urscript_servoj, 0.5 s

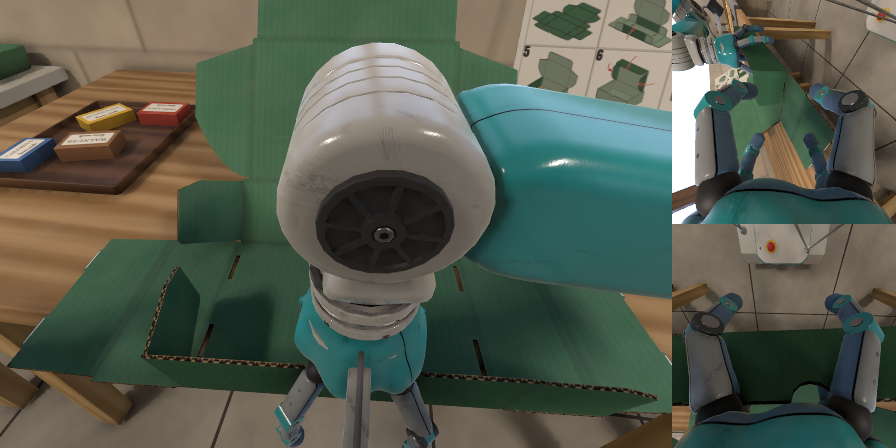R joints 48 11 -74 105 45 -99 49, 275 7 772, 5 0 -100, 70 72 3, 111, tips 0 -62 123, 61 0 123, 0 62 123, -62 0 123. L joints -34 56 -2 120 119 -52 -48, 222 291 834, 28 -87 -41, -76 5 -64, 75, tips 0 44 123, 45 0 123, 0 -44 123, -44 0 123. Torso joints 450. Base. Head 7 42. Camera 157 10 1050, 74 9 -67, 12 -99 0
servoj([0.8460, 0.1943, -1.2956, 1.8288, 0.7939, -1.7232, 0.8537]) # right
rq_move(31) # right
set_thumb([0.000, -0.062, 0.123]) # right
set_index([0.061, 0.000, 0.123]) # right
set_middle([0.000, 0.062, 0.123]) # right
set_ring([-0.062, 0.000, 0.123]) # right
servoj([-0.5925, 0.9832, -0.0399, 2.0979, 2.0789, -0.9039, -0.8341]) # left
rq_move(104) # left
set_thumb([0.000, 0.044, 0.123]) # left
set_index([0.045, 0.000, 0.123]) # left
set_middle([0.000, -0.044, 0.123]) # left
set_ring([-0.044, 0.000, 0.123]) # left
set_torso([0.450])
set_base([0.000, 0.000, 0.0000])
set_head([0.1217, 0.7313])

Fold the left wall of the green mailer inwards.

servoj([0.8295, 0.2021, -1.2937, 1.7854, 0.8158, -1.6833, 0.8129]) # right
rq_move(37) # right
set_thumb([0.000, -0.062, 0.124]) # right
set_index([0.062, 0.000, 0.123]) # right
set_middle([0.000, 0.059, 0.123]) # right
set_ring([-0.058, 0.000, 0.124]) # right
servoj([-0.5913, 0.6934, -0.0909, 1.6936, 2.1818, -1.1093, -1.2226]) # left
rq_move(103) # left
set_index([0.044, 0.000, 0.123]) # left
set_base([0.000, 0.000, 0.0002])
